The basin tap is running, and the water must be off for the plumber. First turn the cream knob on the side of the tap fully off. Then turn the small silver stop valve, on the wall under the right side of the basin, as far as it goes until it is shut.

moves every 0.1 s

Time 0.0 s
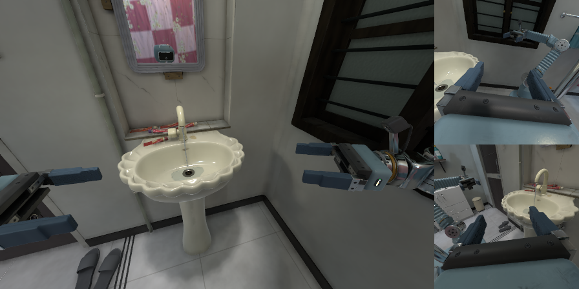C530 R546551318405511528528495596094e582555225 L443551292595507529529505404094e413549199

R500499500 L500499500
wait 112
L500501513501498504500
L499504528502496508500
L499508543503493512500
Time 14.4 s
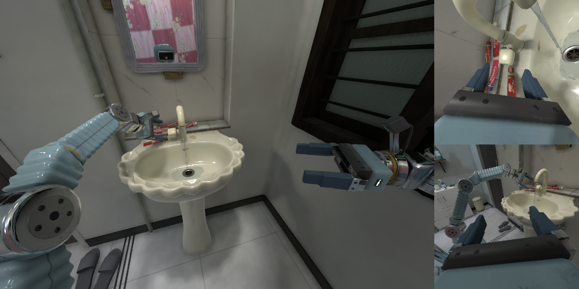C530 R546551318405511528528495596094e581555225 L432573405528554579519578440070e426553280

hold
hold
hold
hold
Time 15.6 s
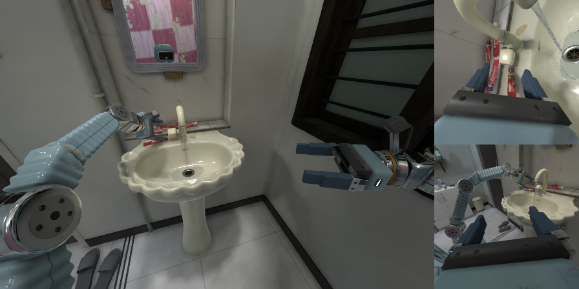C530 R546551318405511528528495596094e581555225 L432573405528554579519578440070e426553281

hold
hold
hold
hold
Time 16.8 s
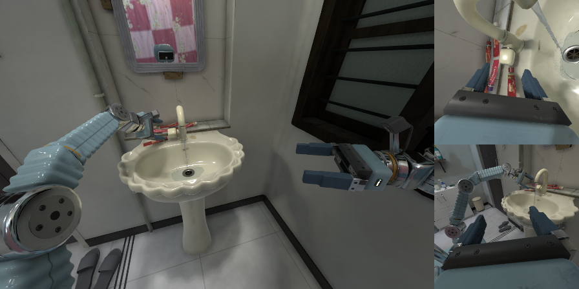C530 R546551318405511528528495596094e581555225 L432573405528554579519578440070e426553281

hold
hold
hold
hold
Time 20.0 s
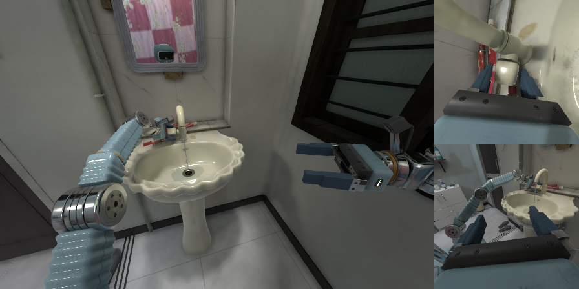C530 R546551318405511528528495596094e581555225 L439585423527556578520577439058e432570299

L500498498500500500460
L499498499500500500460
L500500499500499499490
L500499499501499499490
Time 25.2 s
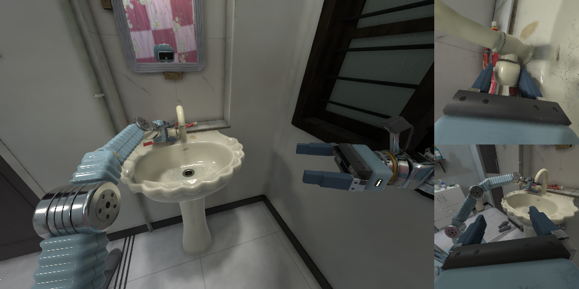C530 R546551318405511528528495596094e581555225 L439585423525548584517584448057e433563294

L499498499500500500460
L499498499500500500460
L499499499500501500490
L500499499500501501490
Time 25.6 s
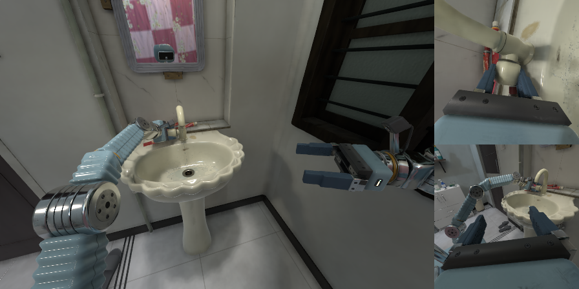C530 R546551318405511528528495596094e581555225 L439585423525547585518583448046e433563294

L499498499504501502490
L500498499508501503500
L499498499511501504500
L499498500513501505500
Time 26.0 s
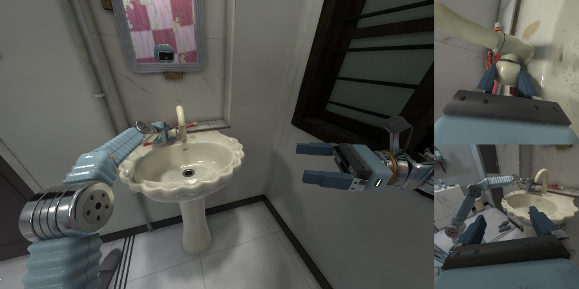C530 R546551318405511528528495596094e581555225 L439585423523540589516589456046e430561291

L499498500514501505500
L500499500513501505500
L500500500511501505500
L500499499510501505500
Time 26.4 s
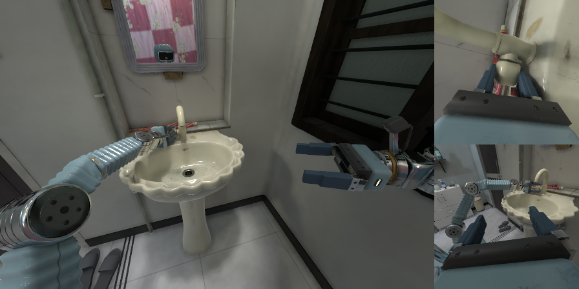C530 R546551318405511528528495596094e581555225 L439584424521525594511595472045e420562289

L500498498
L500498498504502502500
hold
hold
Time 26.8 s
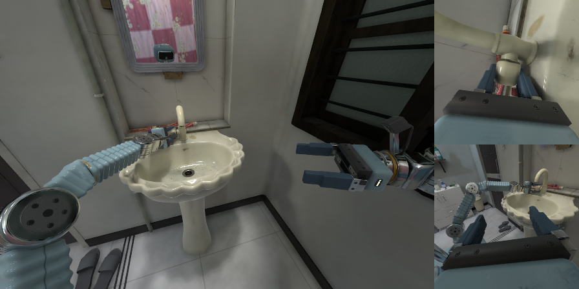C530 R546551318405511528528496596094e581555225 L438584424520520596509597478045e415564288

hold
L499498499500500500500
hold
hold
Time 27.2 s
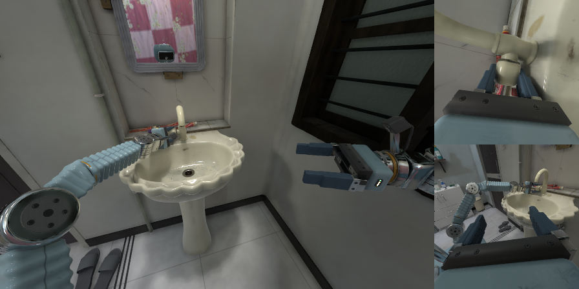C530 R546551318405511528528495596094e581555225 L438584424520520596509597478045e415564289

hold
L499498498500500500512
hold
hold
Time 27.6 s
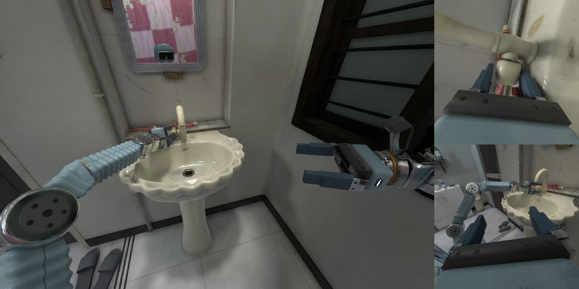C530 R546551318405511528528495596094e581555225 L438584423520520596509597478057e415564288

hold
L500498496
L497494484497502501500
L495489470495501499500
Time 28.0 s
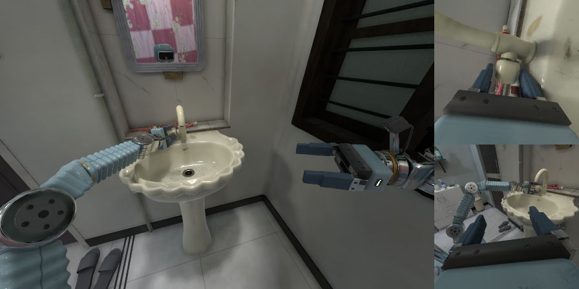C530 R546551318405511528528496596094e581555225 L438584421521522595509597476057e415562286

L497482457496497495500
L502479451499494493500
L512479450501494493500
L521483452501495493500
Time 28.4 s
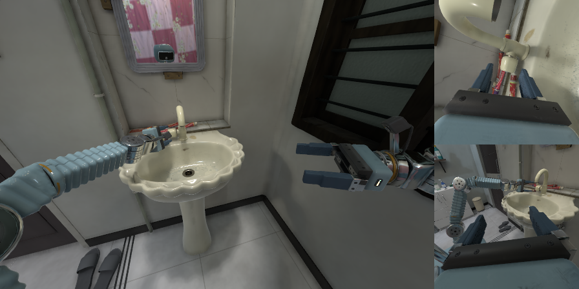C530 R546551318405511528528495596094e581555225 L439576403517522596518595475057e413551269

L530486455501496495500
L536489458502497496500
L541491460502498496500
L544492463502499496500
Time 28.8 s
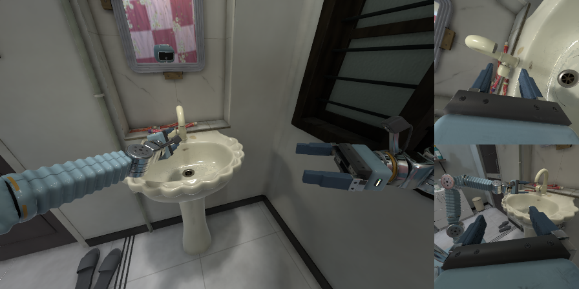C530 R546551318405511528528495596094e581555225 L453572386514518597525594478057e415545257

L547493466502500496500
L548494470502500497500
L550497472503500497500
L551498474503501497500
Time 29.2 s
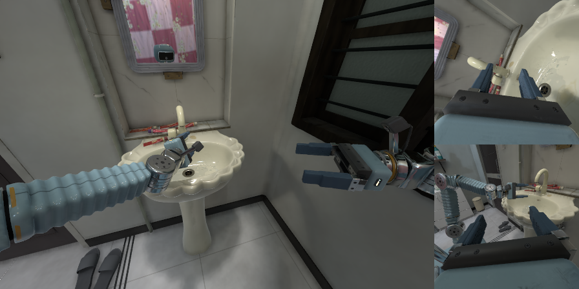C530 R546551318405511528528495596094e581555225 L474570374515514598530594482057e420542253

L551500477503502497500
L553501479503502497500
L554503481503502496500
L554504483504502496500
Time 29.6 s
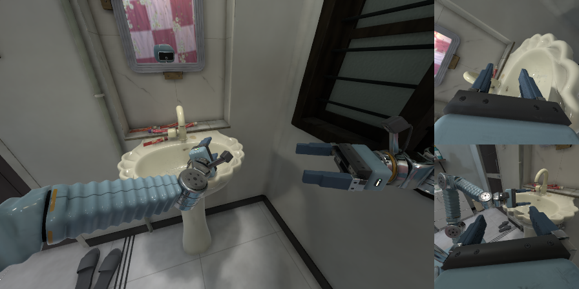C530 R546551318405511528528495596094e581555225 L495571366518509598534593485057e426542260

L554507486504502495500
L554510488505502495500
L553513492505502494500
L551516496505501493500
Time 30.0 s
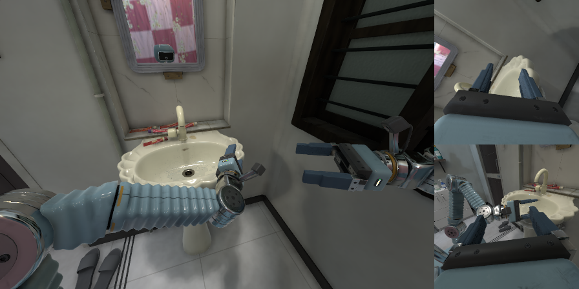C530 R546551318405511528528495596094e581555225 L518576361520502598540591490057e437546273

L546520501505500491500
L538523504505500491500
L526521506504500491500
L516517506503499493500
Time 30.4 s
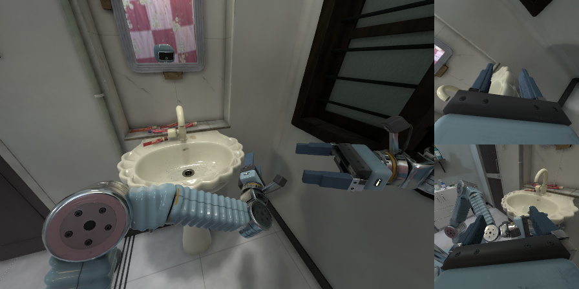C530 R546551318405511528528495596094e581555225 L534585363520493598551586496057e452555286

L507509504
L502502501501500499500
hold
hold
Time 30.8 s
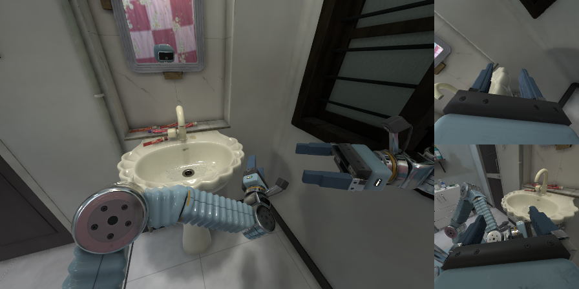C530 R546551318405511528528495596094e581555225 L536588364519491598554584497057e455558289

hold
R499500499 L499500499
R499504499e500506500 L499504499e499507502
R499510498e500512500 L499510500e499514502
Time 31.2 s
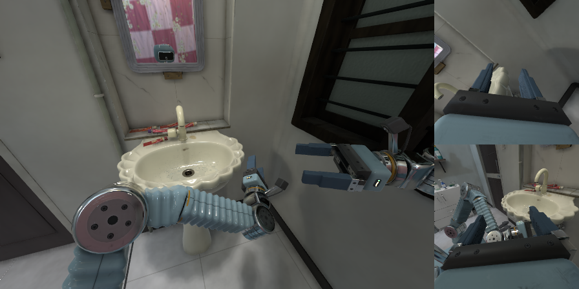C530 R546552318405511528528495596094e581556225 L536588364519491598554584497057e455559289

R500515498e500518500 L499516500e500519501
R500520499e500521500 L500520499e501521501
R499525499e501522500 L500525498e502524502
R499525499e501522500 L500525499e502524502
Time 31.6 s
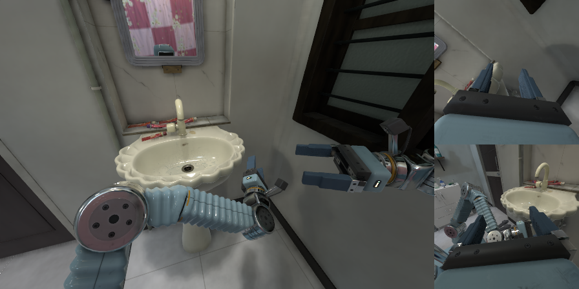C531 R546553317405511529529495596094e580555224 L537589364521491597554584496057e455559290

R499521499e500521500 L499521499e501522501
R500520499e500521500 L499519499e500521500
R499518499e500521501 L499518499e500521499
R499519499e500522500 L500519499e501522500
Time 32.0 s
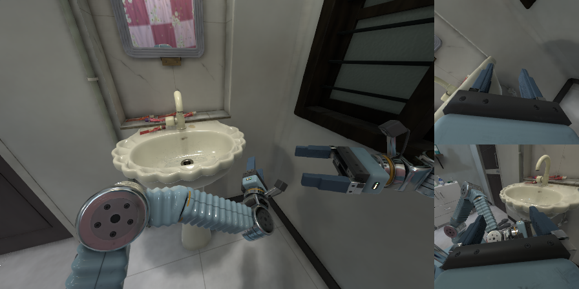C531 R548553319405511530530495595094e581556225 L538590366521491597554584496057e456559293

R499520499e500522500 L500520499e501522500
R500521499e500522500 L500521499e501523501
R500520499e500522500 L499519499e500522500
R499520499e500522500 L499519499e500522500
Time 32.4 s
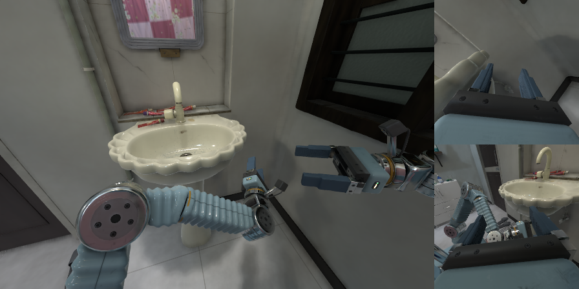C531 R548554317405511530530495595094e581556223 L538591363521491597554584496057e456560290

R499520499e500522500 L499520499e500522500
R499520499e500522500 L500520499e501522500
R500520499e500522500 L500520499e501522500
R500520499e500522500 L500520499e501522500
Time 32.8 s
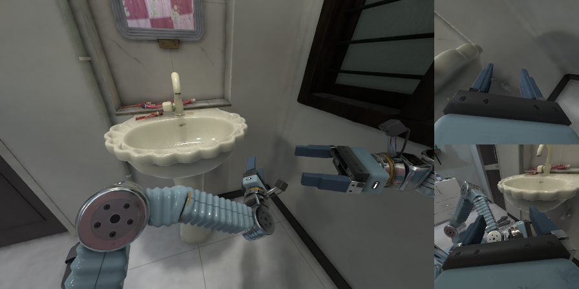C530 R545557321405511530529495596094e579560227 L535594368521491597554584496057e453563294

R500520499e500522500 L499520500e500522500
R499520499e500522500 L499520499e500522500
R499519499e500522500 L499519499e500522500
R499517499e500522501 L500516499e500521499
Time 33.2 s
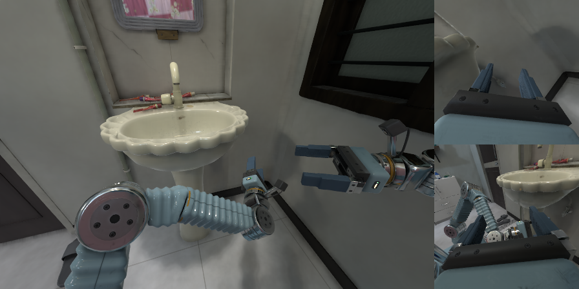C531 R546556318405511529529496596094e580558225 L536593365520491598554584497057e454562291

R500511499e500518501 L500511500e499517498
R499505499e500510501 L500505499e500510499
hold
hold
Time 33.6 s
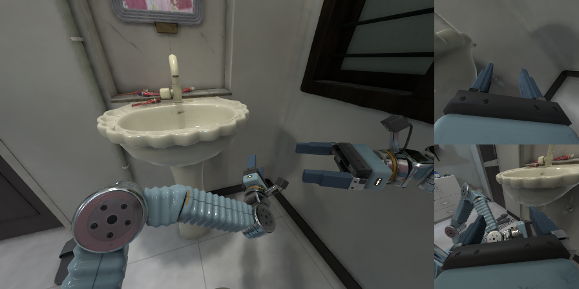C531 R549550321405511528528495596094e583555228 L539587368520491598554584497057e457558293

hold
hold
R500499499 L498500501500500499500
L493507508500498496500
